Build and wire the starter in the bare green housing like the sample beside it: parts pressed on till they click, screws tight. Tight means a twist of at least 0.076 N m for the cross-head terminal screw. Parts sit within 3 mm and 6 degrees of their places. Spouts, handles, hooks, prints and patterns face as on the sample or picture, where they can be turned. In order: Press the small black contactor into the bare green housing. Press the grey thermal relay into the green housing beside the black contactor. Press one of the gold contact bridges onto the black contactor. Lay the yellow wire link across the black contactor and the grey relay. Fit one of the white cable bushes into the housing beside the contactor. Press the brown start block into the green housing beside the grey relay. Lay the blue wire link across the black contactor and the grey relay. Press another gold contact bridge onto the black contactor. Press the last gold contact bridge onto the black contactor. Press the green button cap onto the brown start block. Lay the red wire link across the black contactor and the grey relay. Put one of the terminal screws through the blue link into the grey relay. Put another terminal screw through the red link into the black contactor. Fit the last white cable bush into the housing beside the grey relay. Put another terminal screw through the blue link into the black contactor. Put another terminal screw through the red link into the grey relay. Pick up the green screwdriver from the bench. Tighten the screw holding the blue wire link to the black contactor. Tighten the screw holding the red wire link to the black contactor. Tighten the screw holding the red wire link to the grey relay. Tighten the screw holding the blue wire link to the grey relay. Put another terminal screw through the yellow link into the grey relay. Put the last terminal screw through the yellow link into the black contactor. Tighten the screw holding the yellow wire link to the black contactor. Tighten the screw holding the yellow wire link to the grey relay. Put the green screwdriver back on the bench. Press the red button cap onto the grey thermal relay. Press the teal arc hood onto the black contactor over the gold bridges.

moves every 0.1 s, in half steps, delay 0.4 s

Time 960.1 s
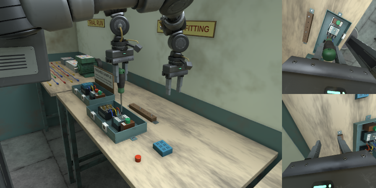C522 R541576448500600500420500441054e524482394 L483561440500600500449500414034e457470491

hold
hold
hold
L499512502499550502500e499494497
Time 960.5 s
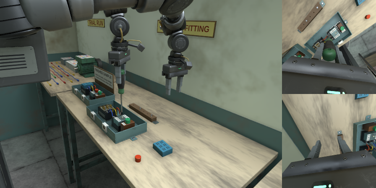C522 R541576448500600500420500441054e524482394 L483562440501600500471501404034e457472491

L499512502499598502500e498486495
L497512501499624502500e496482492
L498512499500626500500e498484489
L498512499499628502500e498484489
